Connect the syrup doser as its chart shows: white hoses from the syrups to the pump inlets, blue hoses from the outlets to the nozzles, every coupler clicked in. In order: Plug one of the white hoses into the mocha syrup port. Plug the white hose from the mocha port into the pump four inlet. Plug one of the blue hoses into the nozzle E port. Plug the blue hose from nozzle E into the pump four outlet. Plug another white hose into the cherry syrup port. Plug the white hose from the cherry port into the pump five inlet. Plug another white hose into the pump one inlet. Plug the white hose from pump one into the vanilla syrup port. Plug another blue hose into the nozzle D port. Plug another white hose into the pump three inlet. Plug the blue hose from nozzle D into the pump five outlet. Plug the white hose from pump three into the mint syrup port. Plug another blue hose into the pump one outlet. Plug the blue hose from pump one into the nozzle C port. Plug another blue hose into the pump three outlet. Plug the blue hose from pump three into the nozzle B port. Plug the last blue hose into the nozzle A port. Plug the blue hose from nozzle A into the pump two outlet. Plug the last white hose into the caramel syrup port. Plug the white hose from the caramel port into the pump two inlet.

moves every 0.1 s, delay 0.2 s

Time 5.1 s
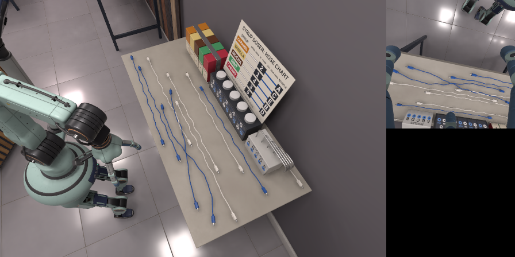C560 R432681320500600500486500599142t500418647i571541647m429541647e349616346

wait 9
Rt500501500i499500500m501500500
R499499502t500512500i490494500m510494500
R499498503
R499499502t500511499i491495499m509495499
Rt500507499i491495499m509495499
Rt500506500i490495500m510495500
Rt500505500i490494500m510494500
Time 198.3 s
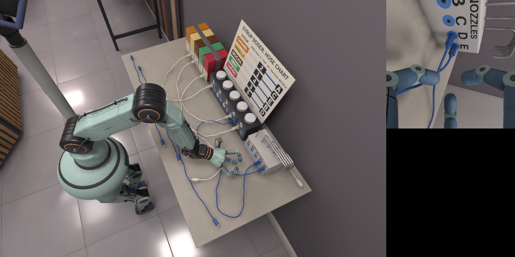C560 R550752344591537480520420444032t500476632i521512633m479512633e462647357

R489500499506519499500
R489500500506519499500
R489499500506518498500
R489500500506518498500
R490500500506518498500
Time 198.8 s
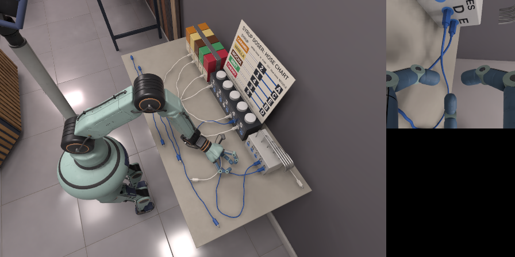C560 R543751342580539455497427432032t500476632i521512633m479512633e460647366

R490500500506518498500
R489500499506518498500
R489500499506518498500
R490500499506519498500
R490500500506518498500
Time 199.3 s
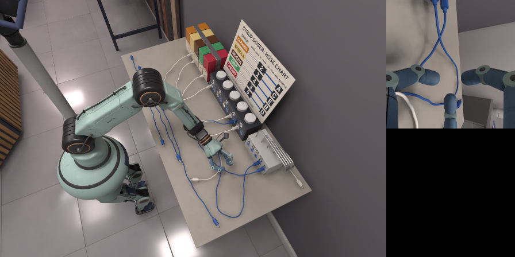C560 R537751341563543435472435429032t500476632i521512633m479512633e459647373

R489500500506518497500
R489500499506518497500
R490500499506518497500
R490500499506518497500
R490500499506517496500
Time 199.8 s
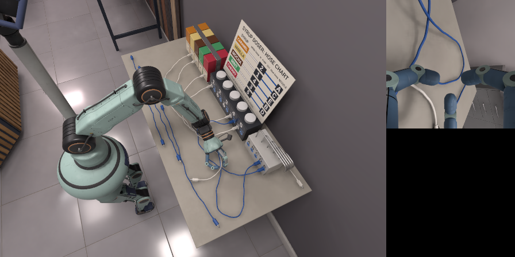C560 R530752340541548423446445436032t500476632i521512633m479512633e459648375

R489500498506518496500
R489500498506518497500
R490500498506518498500
R490500498506518499500
R489500498506518499500
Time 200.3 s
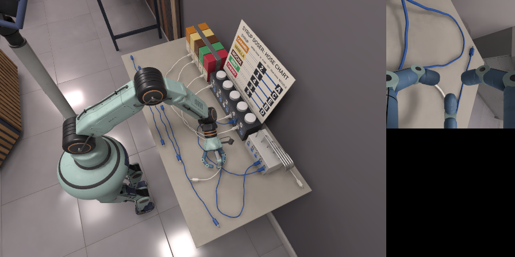C560 R524752340518556419424456453032t500476632i521512633m479512633e460649375

R489500499506517499500
R489500498506518499500
R489501498506518499500
R489501498507518499500
R487501498507518498500
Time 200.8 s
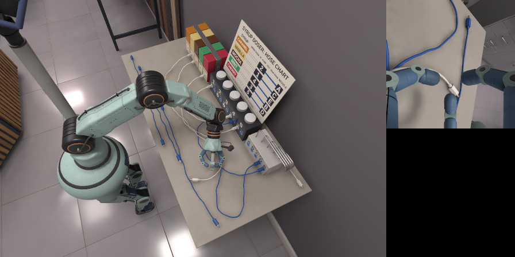C560 R517752339493564424411462476032t500476632i521512633m479512633e461651372

R485503498506518498500
R481507500506517498500
R479511502506515498500
R483514505504510498500
R489515506
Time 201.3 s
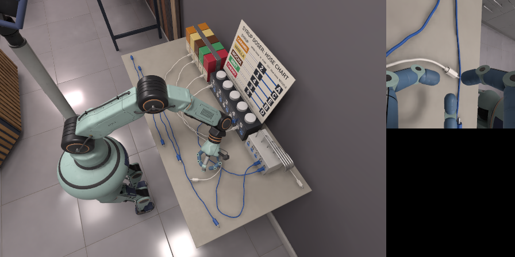C560 R509754338472573438406466502032t500476632i521512633m479512633e462650367

R495510505
hold
hold
hold
R493503496503500502500
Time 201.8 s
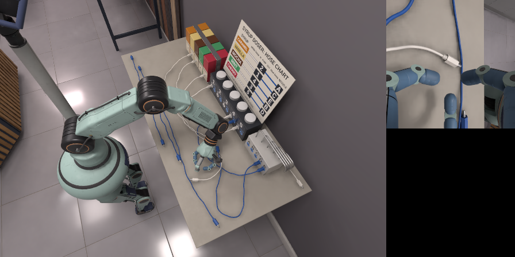C560 R503760341468576443406468509032t500476632i521512633m479512633e462650367

R485505493506500504500
R480506490509500506500
R478508489510501507500
R481511491507501505500
R486514494
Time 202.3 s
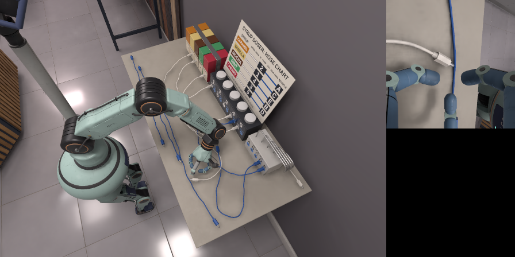C560 R496762337463578451408460506032t500476632i521512633m479512633e462648363

R491515497
R497512499
R500509500
R500505499
R502502494
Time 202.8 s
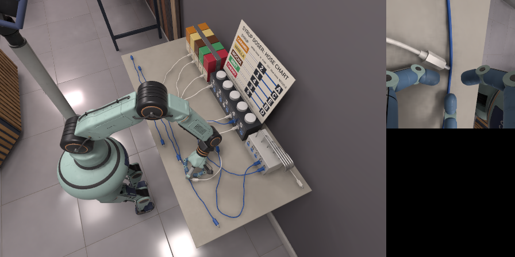C560 R491769335460579454410457505032t500476632i521512633m479512633e463650360

R504501488
R507501483t500500501
R509500479
R510500476
R510501475
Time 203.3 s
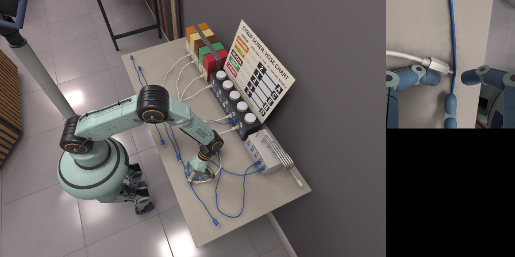C560 R493770330460579454410457505032t500477632i521512633m479512633e464651358

R511501475
R511500475
R509500478
R507500481
R506500486
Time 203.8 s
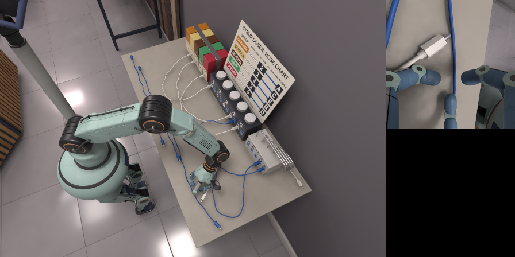C560 R499769317460579454410457505032t500476633i521512633m479512633e466655350

R504499491
R502492496t500499500
R502484501
R509480507499500499500
R519481512497501498500
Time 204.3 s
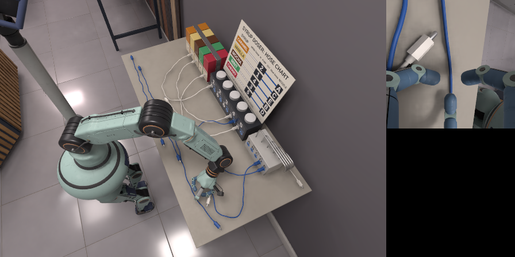C560 R502767311460579454410457505032t500476633i521512633m479512633e467656347

R529486516493504496500t500501500
R534494517490506494500
R530498515491505495500
R522499512494503497500
R511499506497501498500
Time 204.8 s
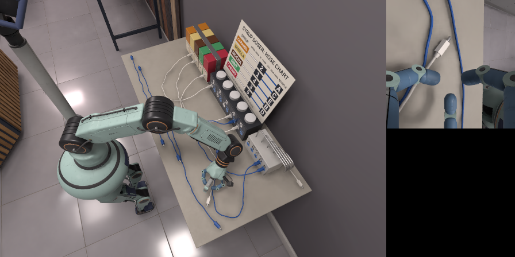C560 R515760319463577448408465514032t500476633i521512633m479512633e468658352

hold
R500500500500500500500
R500501500
hold
hold
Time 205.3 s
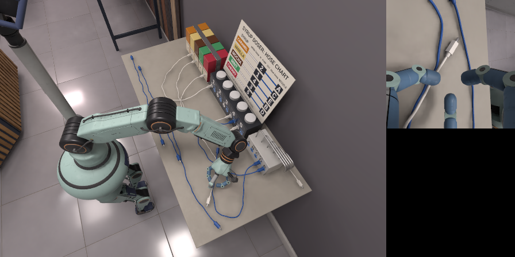C560 R519760321463576446407467517032t500476633i521512633m479512633e470663355

hold
R498502493500496500500
R495505485500492500500
R493507480499489500500
R492507478499485500500
R492508478500484500500
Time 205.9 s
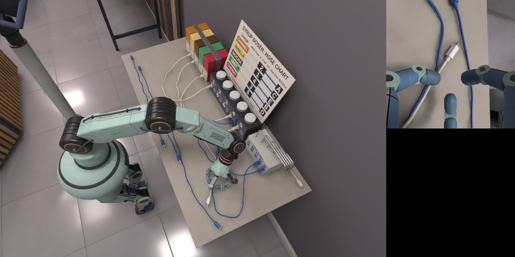C560 R518761318466576444406467512032t500476633i521512633m479512633e469662354

R492509479500485500500
R493512482500491500500
R495515486
R498515493500499500500
R499513498
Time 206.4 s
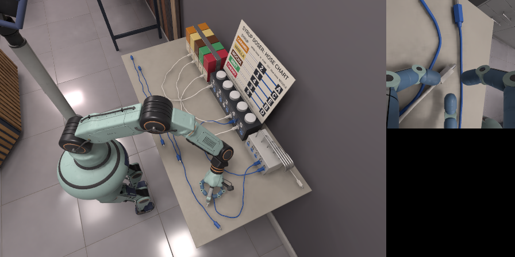C560 R514766306481575437406467489032t500476633i521512633m479512633e467656350

R500508500
R500504500t500505500i495497500m506497500
R500504500t500511501i489494500m510494500
R499505500i489494500m510493500
Rt500499500i498499499m501498499
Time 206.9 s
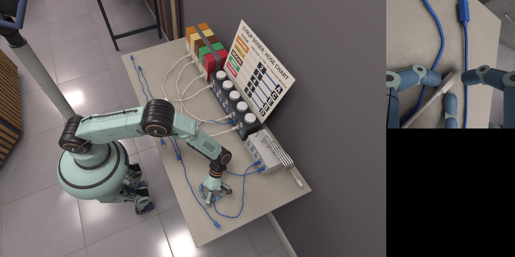C560 R514771305482575437406467488030t500478632i520512633m480512633e468659349

Rt500501498i496497497m505495497
Rt500504497i495497496m507494495
hold
hold
R499500499
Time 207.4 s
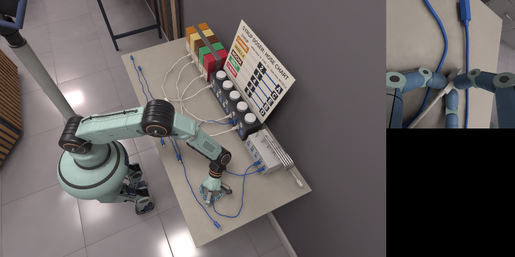C560 R514771305482576437406467488012t500485632i510506631m488509632e468659349

R499495499
R499489500
R500483500t500504498i499499500m505495496
R500480500t500503498i500500501m504495497
R500479500
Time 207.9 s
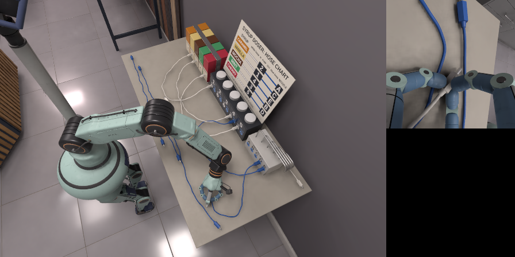C560 R514769304481575437406467488010t500485633i508505630m488509633e467657349

R500481500
R500488500
hold
hold
hold
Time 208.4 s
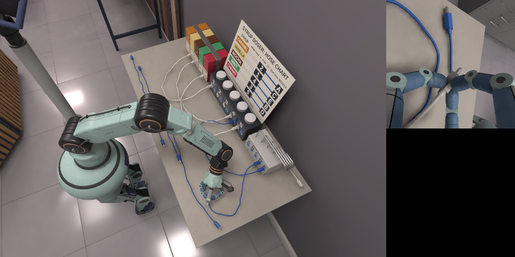C560 R514760304481575437406467488010t500485633i508504630m488509633e464651349

R509493502498495500500t500505497i498499498m507494495
R519486503496489501500t500506497i497498498
R526481506495485501500m507494494
R528479507495483501500
R529477509495482500500t500506496m507493494
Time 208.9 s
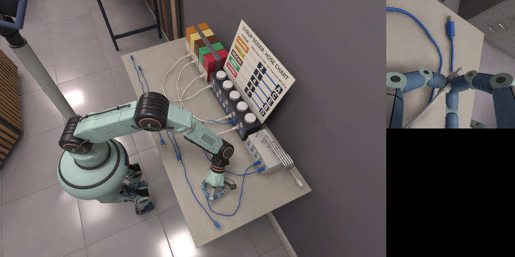C560 R518757305486573434408466482010t500485633i508504629m488509633e464651350

R528477511495482500500
R526478512494482500500
R525478514494482499500i499500500
R523478516495482499500
R521478517495482499500
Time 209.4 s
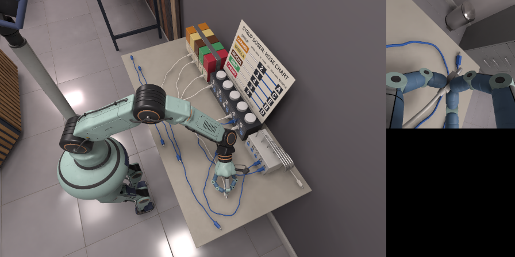C560 R534745310508567426418462457009t500485633i507504629m488509633e462647356

R520477519495482498500
R519478519495482498500
R516477521495482498500
R513476522496482498500
R510475522496482497500
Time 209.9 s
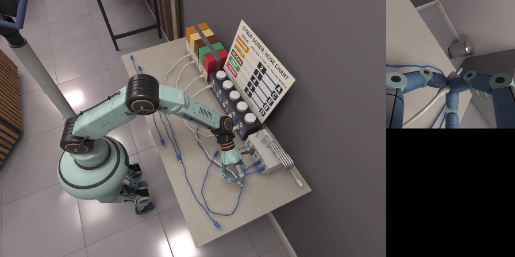C560 R546732320535559427435459436009t500485633i507504629m488509633e457641360

R508474523495482496500m508492493
R505475523496482496500i500500501
R502474523496482496500
R500473523496482496500
R498473523496482496500
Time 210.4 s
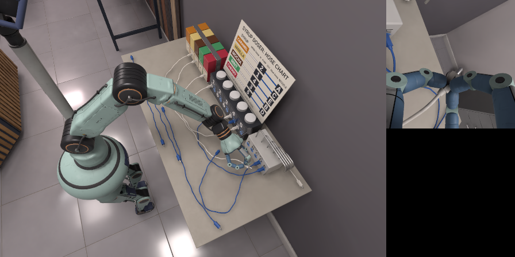C560 R552719333561551439457456421009t500485633i507504629m488509633e448631362

R496474522497483495500
R495474522497483495500
R495477519498485496500t500507495
R496482515498488497500i499499501m509491492
R498490508499493498500i500500501m508492492
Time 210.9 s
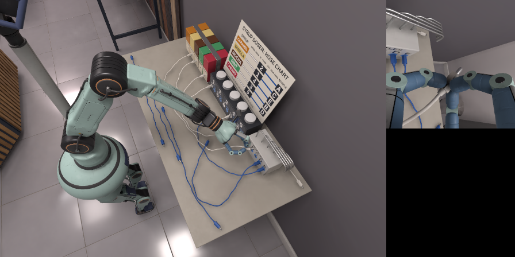C560 R551704346582541460481453414009t500485633i507504629m488509633e435620362

R500497503i500500502m507492493
hold
hold
hold
hold
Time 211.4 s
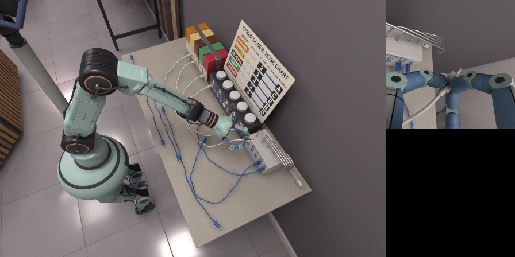C560 R550699350587538469489453413009t500485633i507504629m488509633e431617361

hold
hold
hold
R503499488
R506499475500502500500t500506496i501500502
R507502464500503500500
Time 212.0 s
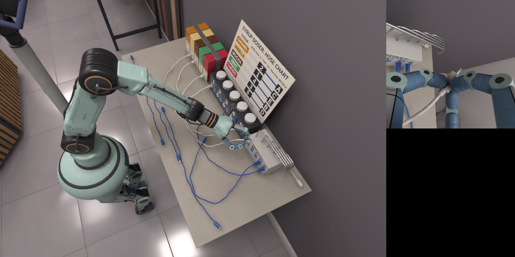C560 R550699350587538469489453413009t500485633i507504629m488509634e431617361

R506506465500502500500i502501502
R496515491500496500500
R486522520500489499500
R482522534499484499500
R483521535499481499500i500500501
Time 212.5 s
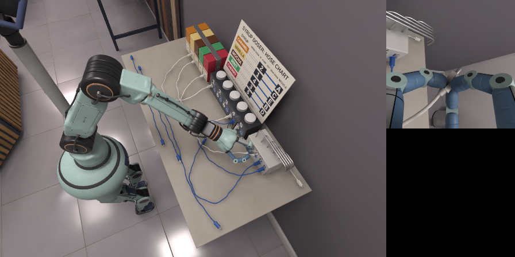C560 R552702337587538469489453413010t500485633i508504630m488509633e434619356

R484522535500480499500i498499500
R484523535500480499500t500507495i497498499m508491492
R483522536500480499500i497498498m509491492
R483521537500480499500
R484520538500481500500
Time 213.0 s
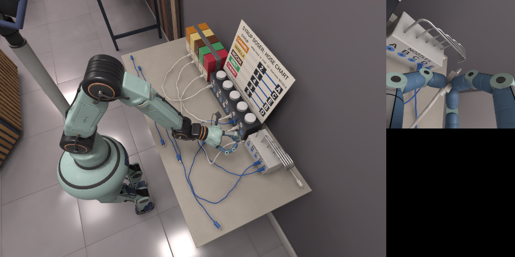C560 R543714357593535498517452414010t500485633i508505631m488509633e435620357

R484520540500483501500
R483520545500486502500
R482519548500490504500
R481519550499492504500t500506496i499500501m507492493
R481519549498492504500t500505496i500501501
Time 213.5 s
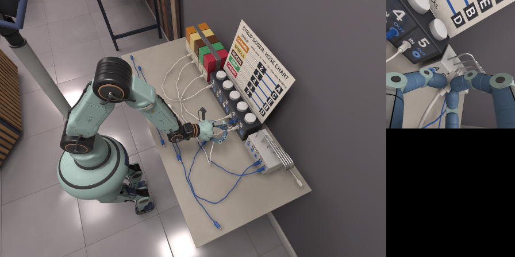C560 R533724379589536527543452423009t500485633i508504630m488509633e440623360

R482519549499492504500i501501502m506492494
R483520548499493505500
R487523548498494505500t500505497
R493527548498495506500
R502532544497500509500i499500500
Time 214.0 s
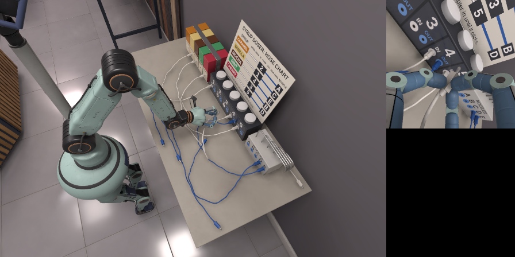C560 R522735405582544538556454431010t500485632i508505631m488509633e441627372

R510535539496506511500
R514535532496507511500i497498498m508492493
R516533526497505510500t500506496m509492492
R516526517498503508500i496498497
R513518509498501506500
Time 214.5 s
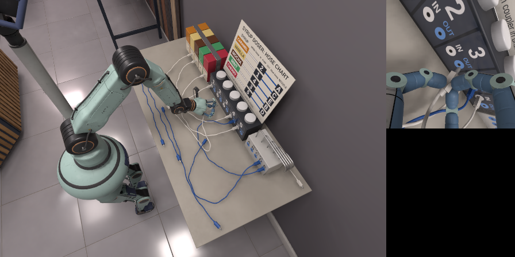C560 R523753427574558532561459432010t500485632i508505631m488509633e445637388

R507509504i497498498
Rt500506497i499499500m508492493
Rt500505497i501500501m506493493
hold
hold
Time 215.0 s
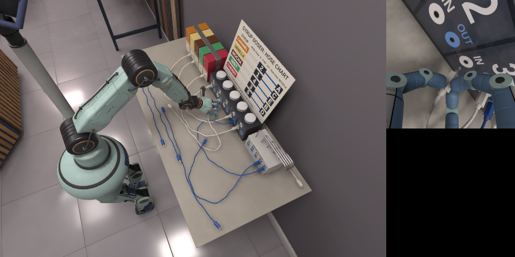C560 R528762432570566529563463432009t500485633i507504629m488509633e449645392

Rm506493494
R502499501500501500500i499500500m507492493
R506498503500503500500
R507498504500503500500m508492493
R506500503500502500500
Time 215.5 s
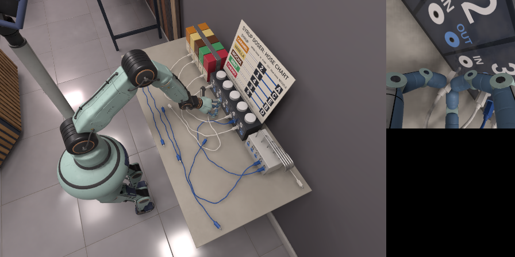C560 R529761432570566528563463432010t500485633i508504630m488510633e449644392

R504502501
R504503500
R504502500501500498500
R502499501503500494500
R501497501504500491500
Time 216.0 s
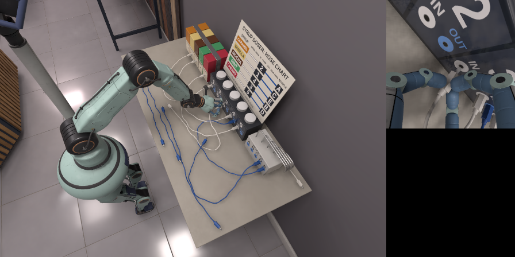C560 R532762434571566526560463430010t500485633i508504630m488510633e450646393

R502497501504500491500t500507496i498499499m509491492
R502499501503500491500t500506496i499499500m507492493
R503499501503500492500i497498498m508492493
R503499502503500493500t500507496i497498498m509491492
R504499502502500495500t500508495i496498497m510490491
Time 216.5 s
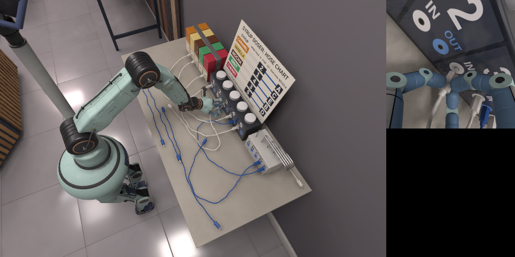C560 R533761434579554530555459427009t500485633i507504630m488510633e451649394

R505499502502500497500
R504499501501500498500
hold
hold
Rt500505497i499499499m506494495
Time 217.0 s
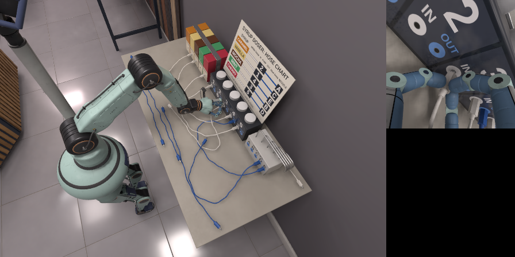C560 R534760435582547532552458426008t500485633i505503629m488509633e452652395

R500500500t500501500i499500500m501499500
R499500499t500498500i502501500m498501500
R498500499t500496500i503502500m497502500
R496502497499497498500
R493503496499494496500
R492504497499493496500t500501500i504502501m499500500
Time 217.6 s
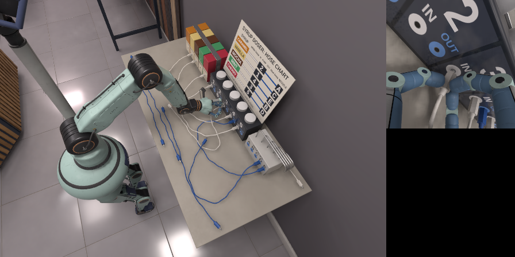C560 R533760434583546532552457426013t500482633i507504628m486511633e452652395

R493503497500495497500t500507499i502501504m504495499
R497502498500497498500t500507500
R500501500t500506500m504496499
Rt500501499i499499499m502498498
R502499501t500505497i493496496m508495495
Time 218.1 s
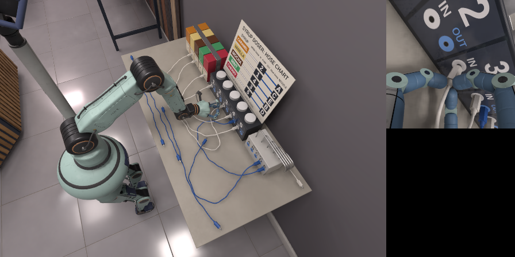C560 R530762433582542539556454432010t500487633i510506632m488507633e454653393

R504498502t500507495i491495494m510494493
R505498502t500506497m508496495
R507498503t500504498i495497498m506497497
R510499504t500505497i495497497m507497496
R513499505i494497497m508496496
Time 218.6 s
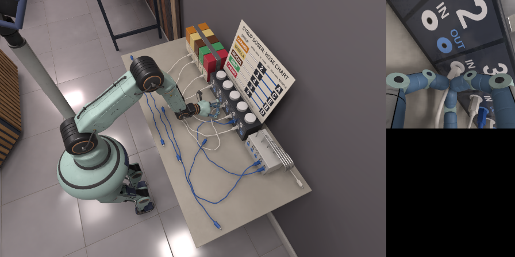C560 R531761433582542539556454432004t500489631i507504630m490505631e454653393

R514499506t500506497i494497497m509496495
R512499506t500507496i494496496m510495494
R511497505t500508496i493496496
R512499504m511495493
R511501504t500509495i492496495m512495492
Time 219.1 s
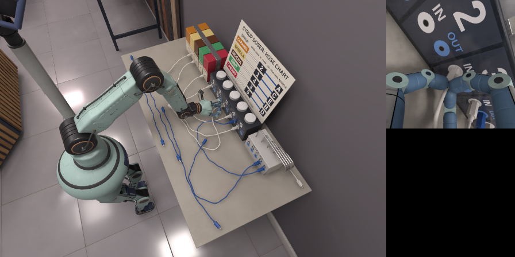C560 R533761434582543539557454432004t500488631i506503628m489505631e454654393

R511503504t500510495
R510503504i491495495m513494492
R505502501t500511495i490495494m514493491
R500500499
R496500498t500511493i489494492m515493489
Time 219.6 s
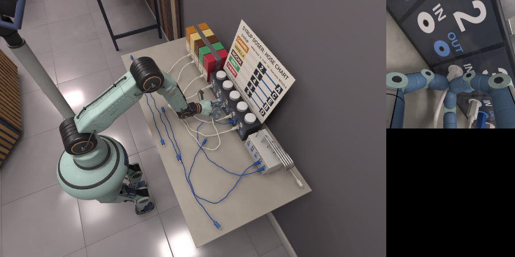C560 R533761434582542539557454432004t500488631i506503628m489505631e455654393

R495500497t500510494i491495494m514493490
R495501497t500509495i493496496m511494492
Rt500507496i496497498m509495494
Rt500505497i497498499m506496495
Rt500504497i498499500m505496496
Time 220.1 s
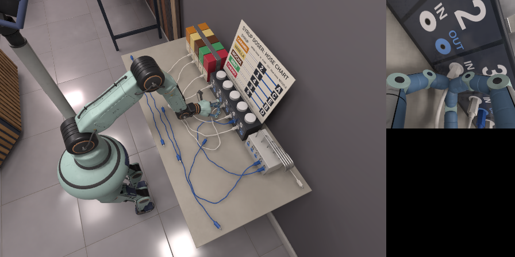C560 R531761434582542539556454432002t500489633i505503629m491506633e454653393

Rt500503498i499499500m504497497
R499500500t500499499i503501501m500499498
R499499500t500492500i510506502m493503499
R497494498t500487500i515509502m489506499
R493487495i513508502m488506501
R486482488m493504501
R480481480500499501500
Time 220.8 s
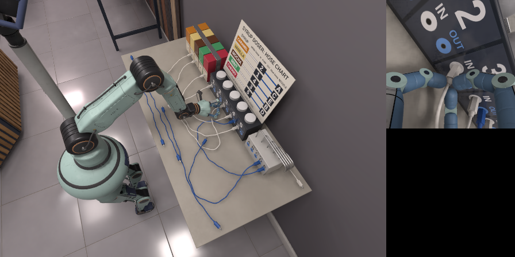C560 R531760433582542539556454432016t500483633i513507632m486508632e454652393

R475485471498495504500
R472490462497490506500
R474495459496486508500
R477497458494485509500
R480499458493484509500
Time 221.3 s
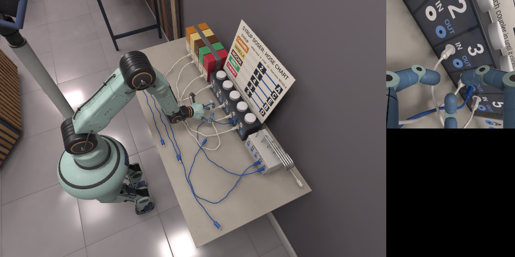C560 R519752421577547544563455437031t500476633i520512633m480512633e449639383

R481500458493484509500
R483501456493484509500
R484502455492484509500
R485503456492484508500
R487505455491484507500
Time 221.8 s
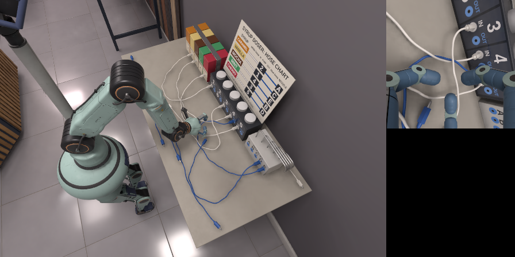C560 R508751399554563556584461463031t500476633i521512633m480512633e447630361

R491510457492487505500
R497515461495492504500
R502516470497496503500
R504514480
R503508490
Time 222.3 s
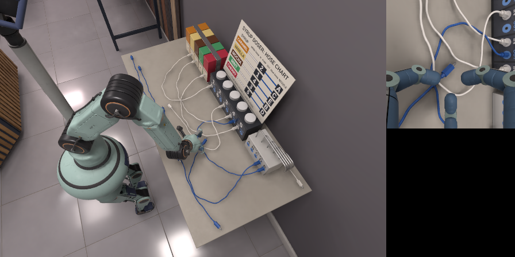C560 R502756376533574558594467490031t500476633i521512633m480512633e447629347

hold
hold
hold
R504504508
R509507515
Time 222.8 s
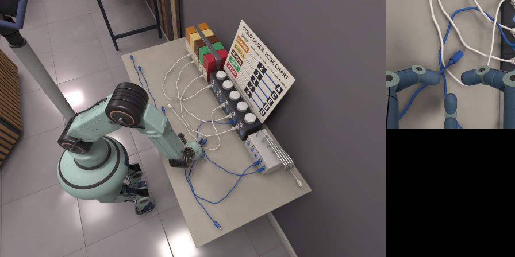C560 R503760371531576557594468491031t500476633i521512633m480512633e450632344

R512510521500499500500
R513512524501499499500
R512515521
R509517515
R505516508
